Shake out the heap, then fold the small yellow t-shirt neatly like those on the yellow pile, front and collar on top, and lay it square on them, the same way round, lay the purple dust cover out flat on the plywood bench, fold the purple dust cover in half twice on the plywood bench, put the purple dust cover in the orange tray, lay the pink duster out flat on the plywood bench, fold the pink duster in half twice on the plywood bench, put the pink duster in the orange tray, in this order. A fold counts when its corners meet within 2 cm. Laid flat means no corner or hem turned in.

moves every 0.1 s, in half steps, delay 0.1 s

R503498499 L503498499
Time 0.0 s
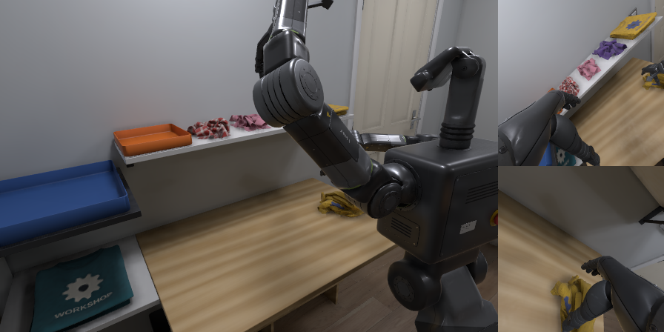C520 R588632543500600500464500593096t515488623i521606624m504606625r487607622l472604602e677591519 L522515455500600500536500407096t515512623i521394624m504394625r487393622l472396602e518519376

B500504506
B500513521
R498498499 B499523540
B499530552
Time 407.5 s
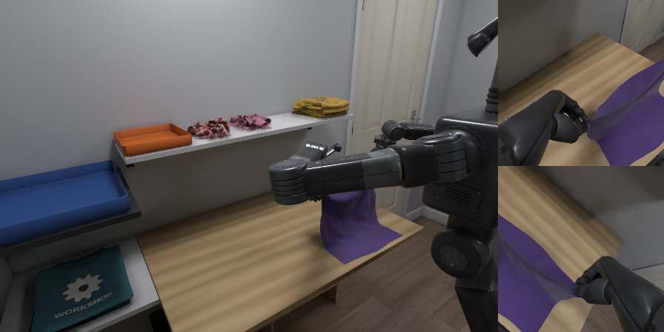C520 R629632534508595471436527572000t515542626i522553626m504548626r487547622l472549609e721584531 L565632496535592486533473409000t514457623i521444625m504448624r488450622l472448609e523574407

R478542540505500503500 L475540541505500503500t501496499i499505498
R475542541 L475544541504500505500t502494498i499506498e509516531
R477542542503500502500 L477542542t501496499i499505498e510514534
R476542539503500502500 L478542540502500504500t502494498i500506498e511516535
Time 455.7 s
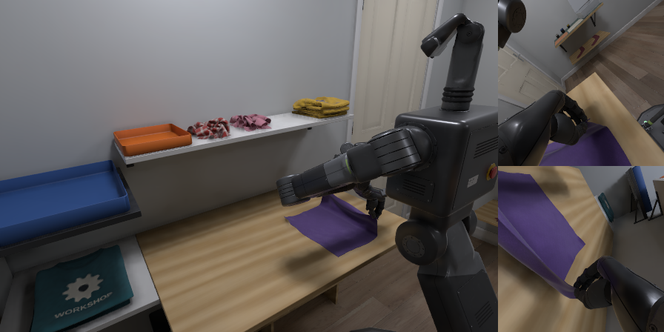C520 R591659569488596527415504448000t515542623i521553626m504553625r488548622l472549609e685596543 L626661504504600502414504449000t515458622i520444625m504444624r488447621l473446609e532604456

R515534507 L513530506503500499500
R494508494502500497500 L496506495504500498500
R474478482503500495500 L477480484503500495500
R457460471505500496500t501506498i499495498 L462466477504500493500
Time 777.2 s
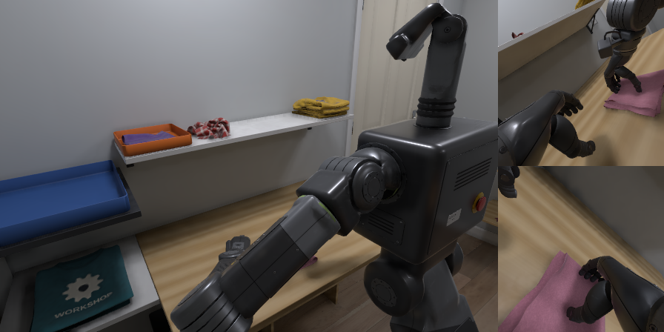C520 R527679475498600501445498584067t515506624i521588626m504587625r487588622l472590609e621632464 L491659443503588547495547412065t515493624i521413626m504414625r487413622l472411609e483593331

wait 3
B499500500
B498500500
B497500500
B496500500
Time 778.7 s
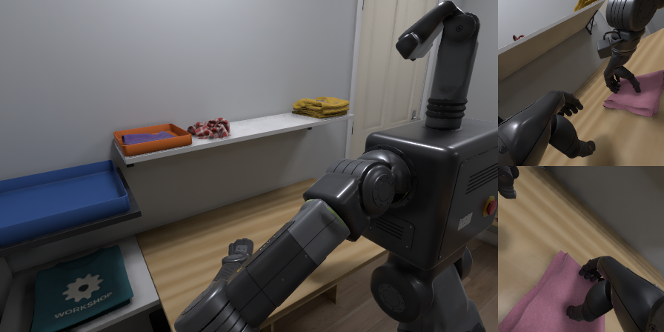C520 R530679470498600500445498584065t516508625i521588626m504588625r487588622l472590609e624632459 L494659439503588547495547412065t515493624i521413626m504414625r487413622l472411609e486593327

Rt500507499i500496500m500498500 B491500500
Rt500513499i500493500m500496500 B490500500
R504504498t500512499i500492500m500494500r500496500l500497500 B490500500
Rt500507499i500493499m500493499r500494500l500495500 B490500500
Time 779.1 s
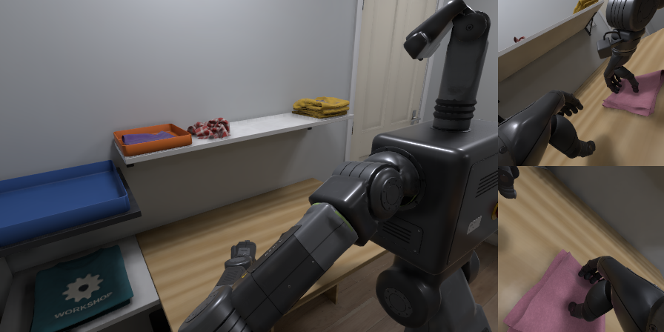C520 R532679467498600500445498584052t515517624i521583626m504586625r487583622l472584609e626632456 L496659436503588547495547412065t515493624i521413626m504414625r487413622l472411609e488593323

Rt500502500i500495500m500493500r500492500l500493500 B490500500
Ri500496500m500494500r500492500l500492500 B489500500
Rm500495500r500494500 B489500500
Ri500498500m500496500r500495500l500495500 B489500500
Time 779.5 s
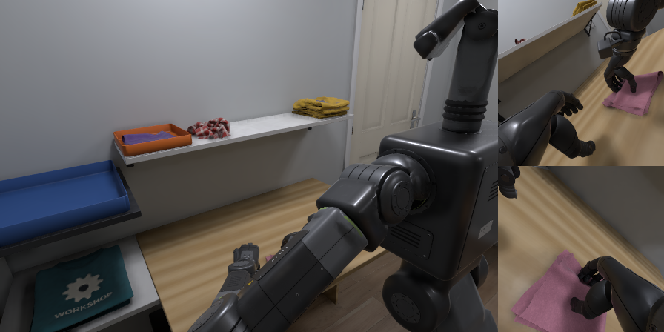C520 R534679463498600501445498584039t515523624i521576625m504578625r487574622l472576609e628632452 L498659432503588547495547412065t515493624i521413626m504414625r487413622l472411609e490593320

Ri500498500m500497500 B488500500
Rt500497500m500497500r500497500l500497500 B488500499
B489500499
Ri500499500l500498500 B489500500
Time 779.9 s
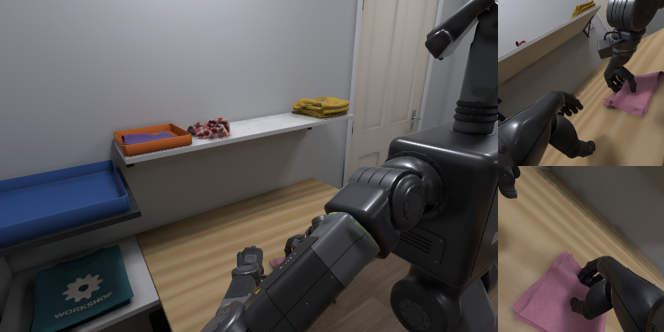C520 R537679459498600501445498584038t515522624i521574625m504575625r487570622l472572609e630632448 L501659428503588547495547412065t515493624i521413626m504414625r487413622l472411609e492593316

Rr500499500 B489500500
B489500500
B489500500
B489500500
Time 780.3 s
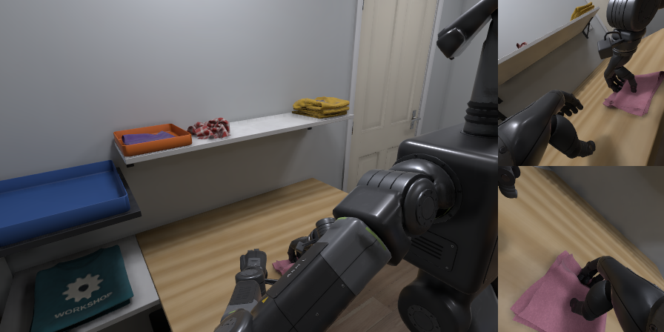C520 R539679455498600501445498584038t515522624i521574625m504575625r487569622l472571609e633632444 L503659424503588547495547412065t515493624i521413626m504414625r487413622l472411609e495593312

B490500500
Rt500498501 B490500500
B490500500
B491500500
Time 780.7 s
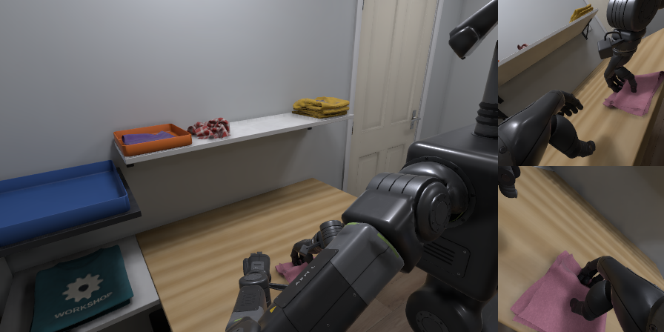C520 R541679451498600501445498584038t515522624i521574625m504574625r487569622l472571609e635632441 L505659420503588547495547412065t515493624i521413626m504414625r487413622l472411609e497593308

Rt500499500m500498500 B492500500
Rr500499500l500499500 B492500500
Ri500499500 B493500500
B494500500
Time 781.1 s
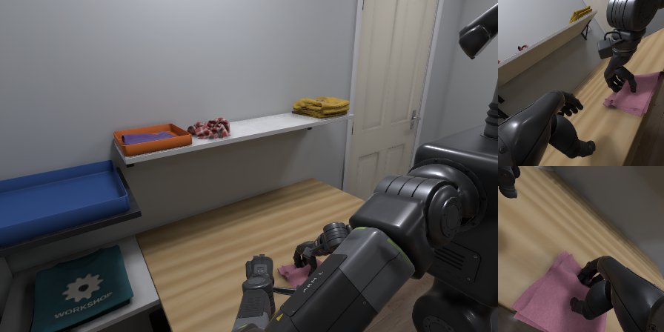C520 R543679448498600501445498584036t515523624i521574625m504574625r487568622l472570609e637632437 L507659417503588547495547412065t515493624i521413626m504414625r487413622l472411609e499593305

B494500500
B494500500
B495500500
B496500500
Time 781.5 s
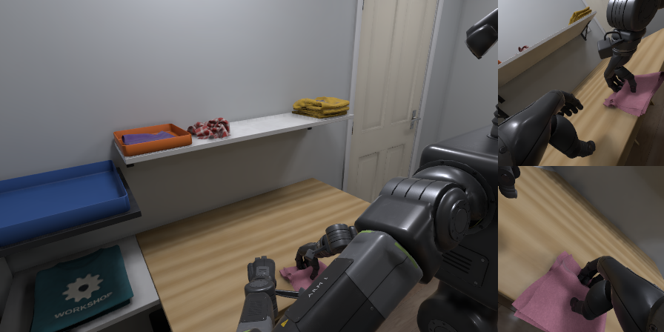C520 R544679446498600501445498584036t515523624i521573625m504573625r487568622l472570609e638632435 L508659415503588547495547412065t515493624i521413626m504414625r487413622l472411609e500593303

B497500500
B498500500
B498500500
hold
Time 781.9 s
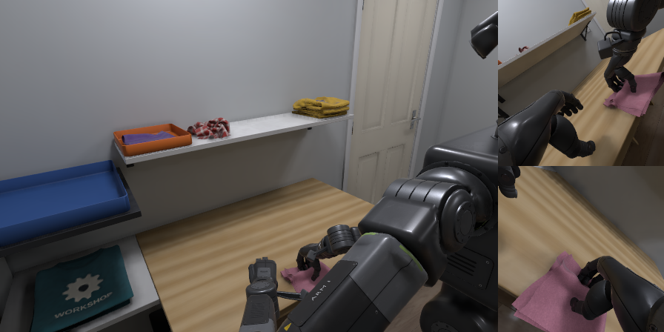C520 R545679445498600501445498584036t515523624i521573625m504573625r487568622l472570609e639632434 L509659414503588547495547412065t515493624i521413626m504414625r487413622l472411609e501593302

hold
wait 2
R502498501t500497501i500501500m500501500r500502500l500502501
Rt500491501i500507500m500507500r500510501l500509502
R502500501t500485500i500514500m500513500r500514501l500516501
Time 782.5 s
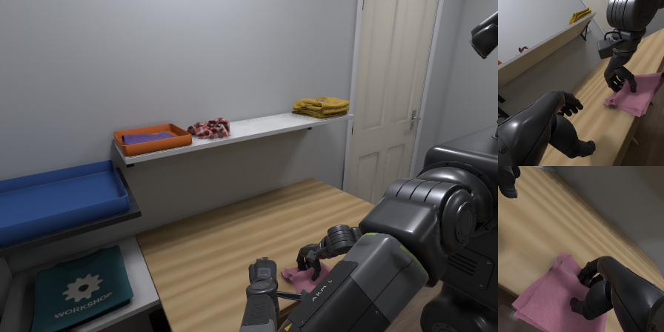C520 R545679445498600501445498584036t515522624i521573625m504573625r487568622l472570609e639632434 L509659414503588547495547412065t515493624i521413626m504414625r487413622l472411609e501593301

Rt500485500i500515500m500514500r500518500l500517499
Rt500486500i500510500r500513499l501510498
Rt500490500m500506500r500508499l501506498
Rt499493500l500503499
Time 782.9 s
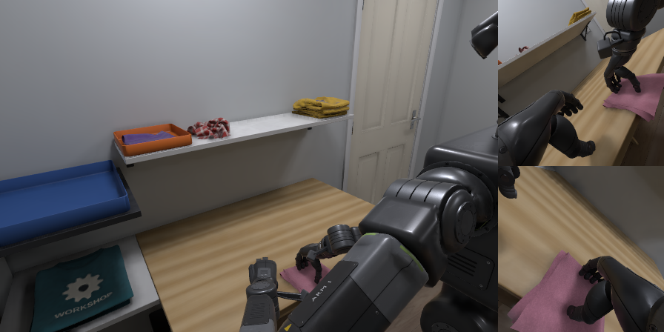C520 R545679445498600501445498584066t515507624i521588625m504587625r487586622l472589609e639632434 L509659414503588547495547412065t515493624i521413626m504414625r487413622l472411609e501593301

hold
hold
Rt500503500i500498500m500499500r500496500l500495501
R502502501t501511500i500495500m500497500r500495500l500494501
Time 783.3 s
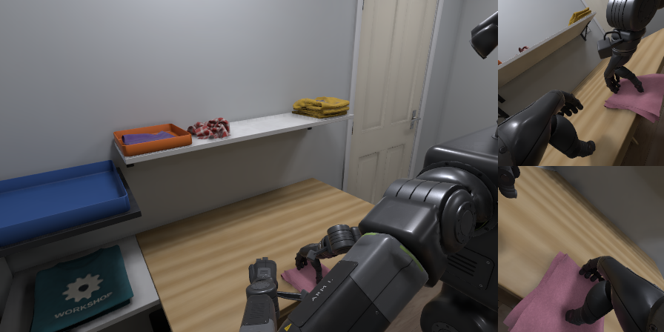C520 R545679445498600501445498584073t515501624i521589625m504590625r487589622l472592608e639632434 L509659414503588547495547412065t515493624i521413626m504414625r487413622l472411609e501593301

Rt501517500i500492500m500496500
Rt501517500i500493500m500495500r500497500l500498500
Rt500511500i500495500m500495500r500495500l500496500
Ri500496500m500494500r500493500l500494500
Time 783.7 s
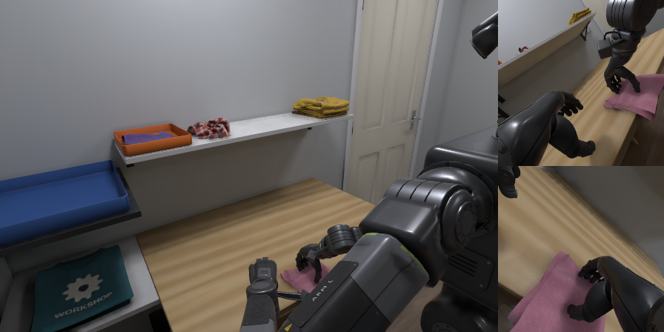C520 R545679445498600500445499584057t515513625i521582625m504586625r487584622l472586609e639632434 L509659414503588547495547412065t515493624i521413626m504414625r487413622l472411609e501593301

Ri500496500m500495500r500492500l500493500
Rt500502500m500495500r500494500l500494500
Rt500501500r500495500
Rm500497500l500497500
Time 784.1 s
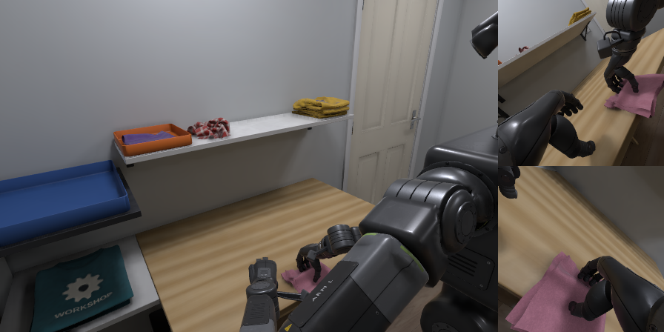C520 R545679445498600500445499584048t515516625i521578625m504580625r487576622l472578609e639632434 L509659414503588547495547412065t515493624i521413626m504414625r487413622l472411609e501593301

Ri500499500r500497500l500497500
Rm500498500
Ri500499500
Rt500498500i500503500m500503500r500504501l500504501
Rt500491500i500510500m500509500r500513501l500510500
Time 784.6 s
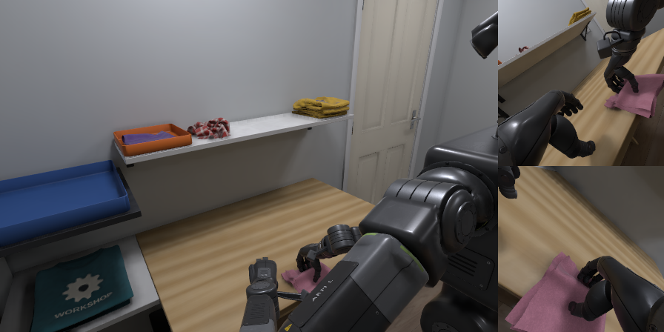C520 R545679445498600500445499584046t515516625i521577625m504577625r487572622l472574609e639632434 L509659414503588547495547412065t515493624i521413626m504414625r487413622l472411609e501593301

Rt500487500i500514500m500513500r500515500l500517498
Rt500487500m500512500r500514499l501513498
Rt500489499m500509500r500509499
Rt500492499i500502500m500506500
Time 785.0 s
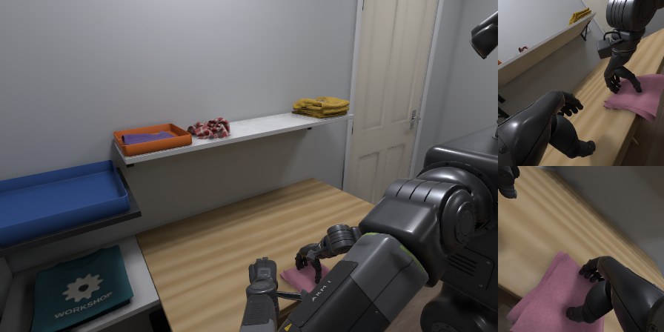C520 R545679445498600500445499584071t515505625i521590626m504590625r487588622l473591608e639632434 L509659414503588547495547412065t515493624i521413626m504414625r487413622l472411609e501593301

hold
Rt500493499i500503500m500504500r500503500l499503499
Ri500502500
R502502501t500493500i500504500m500505500r500504500l499504499
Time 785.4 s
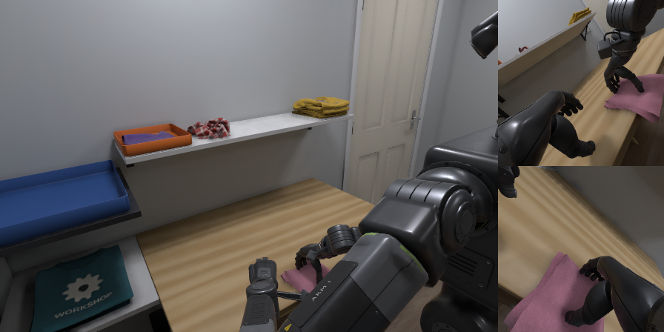C520 R545679445498600501445498584080t515499624i521592626m504595625r487593622l473593608e639632434 L509659414503588547495547412065t515493624i521413626m504414625r487413622l472411609e501593301

Rt500495500m500503500l500503499
Rt500496500i500503500m500501500r500503500l500503499
Rm500499500
Rt500499500
